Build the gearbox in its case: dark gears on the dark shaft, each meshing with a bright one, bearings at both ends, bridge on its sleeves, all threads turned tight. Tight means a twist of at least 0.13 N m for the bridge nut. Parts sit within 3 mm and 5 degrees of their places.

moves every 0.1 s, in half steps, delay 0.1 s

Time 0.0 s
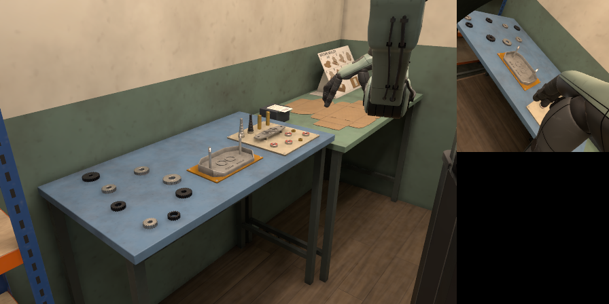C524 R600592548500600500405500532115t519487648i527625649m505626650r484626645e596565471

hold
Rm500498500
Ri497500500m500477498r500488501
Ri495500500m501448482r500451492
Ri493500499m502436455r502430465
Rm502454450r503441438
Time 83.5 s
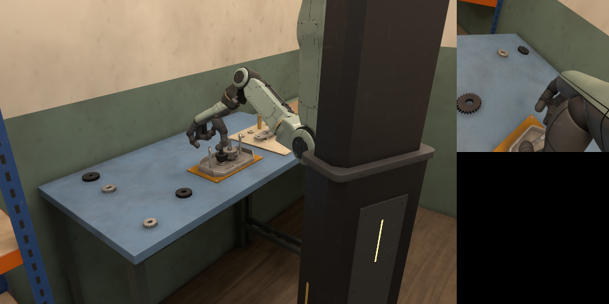C524 R482625537496599488406500535035t521519635i520594636m508552589r487548579e554593466

R441532409497466501500
R444538416498468503500
R451548427498470503500
R460554440499474502500
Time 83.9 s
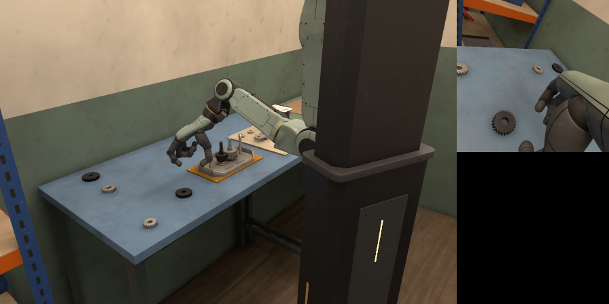C524 R468632516500599487400501507035t521519635i520594636m508552589r487548579e557593465

R473552460499482502500
R487544480
R495526492498498503500
hold
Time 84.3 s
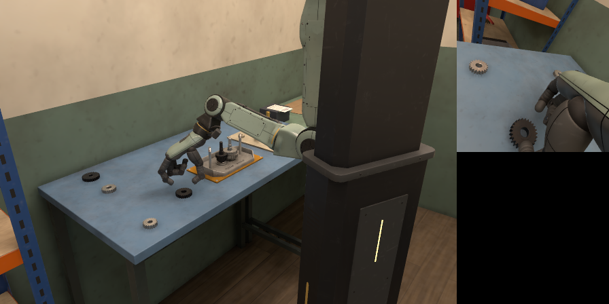C524 R463642508501599487400501496035t521519635i520594636m508552589r487548579e557593466

hold
R500500500500500500500
R499504502
R499522502
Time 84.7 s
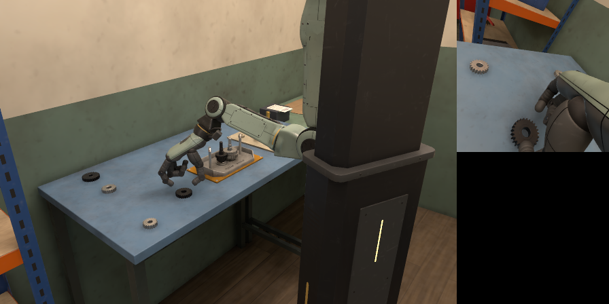C524 R463643508501599486400500496035t521519635i520594636m508552589r487548579e557593466

R501540503
R502540501
R500530500
R500516500
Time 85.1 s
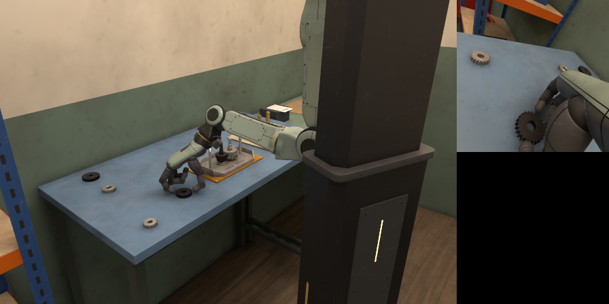C524 R463650508501599486400500496035t521519635i520594636m508552589r487548579e557593466

hold
hold
R501512498t500503494i501496494
R501516498t501507494i502493494
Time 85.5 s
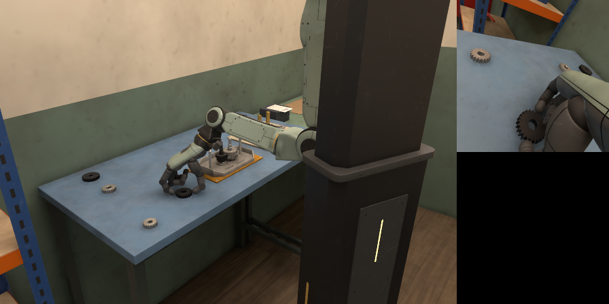C524 R463651508501599486400500496034t521519634i521594636m508552589r487548579e557593466

R499514497t501510496i502491496
Rt501507500i500501500
Rt500502503i500497500m500500499r500500499
Rt500507501i501492498m500500496r500500497
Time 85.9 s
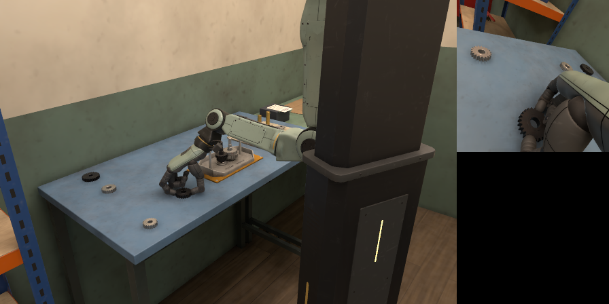C524 R463653508501599486400500496026t522525629i522588631m508552589r487548579e557593466

R500506500t500510499i502487496r500500496
Rm500500496
Rt501514495i502485495m500500496r500500497
R500504500i502486495m500500496r500500497
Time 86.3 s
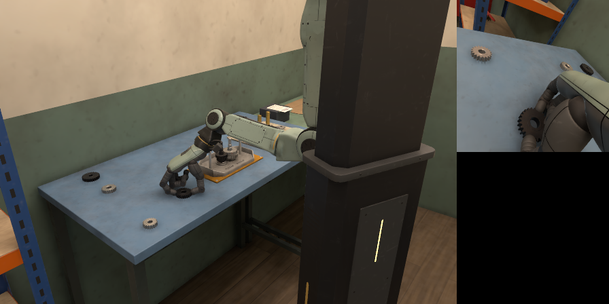C524 R463653508501599486400500496025t522526629i522587630m508553585r487548575e557593466

R500494500m500500496r500500497
R500482500t501513496m500500496r500501497
R501466503m500500496r500501497
R503454507
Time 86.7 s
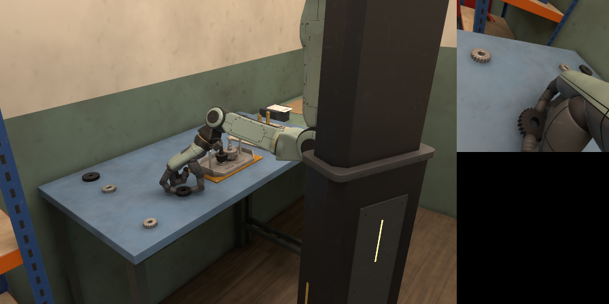C524 R463650508501599486400500496025t522526629i522587630m508553579r487549571e558593466

R509444515m500501497r500501497
R516436527
R522434540500502500500
R531438552r500502499
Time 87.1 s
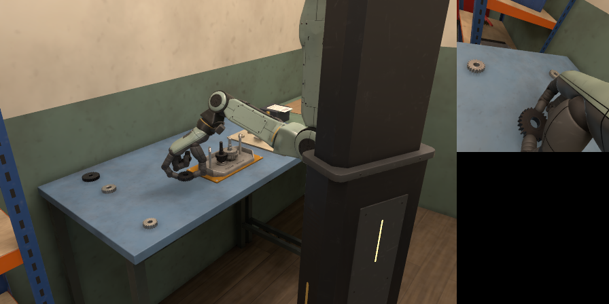C524 R466637512500599487400499496025t522526628i522587630m508554576r487550568e557593466

R536446563499502497500
R539452569499502497500
R544460572
R545466575498502499500
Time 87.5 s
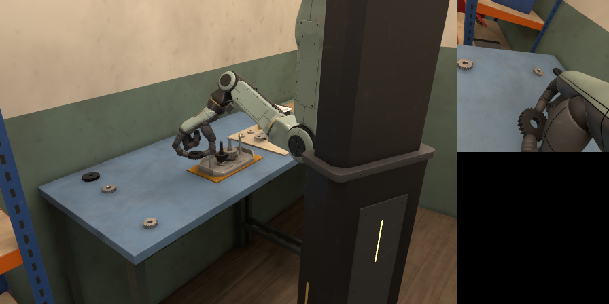C524 R473627524500599486400500498025t522526628i522587630m508554576r487552567e552593471

R546472578
R546478578501502498500
R545488575
R543496571501502498500
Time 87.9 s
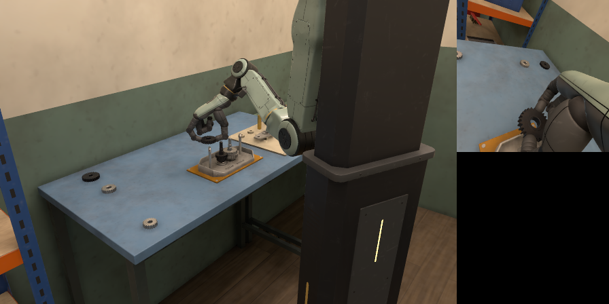C524 R483621541499599486400499499025t522526628i522587630m508554576r487552567e547593480

R536504563
R530512550
R521518534
R513522520501502498500
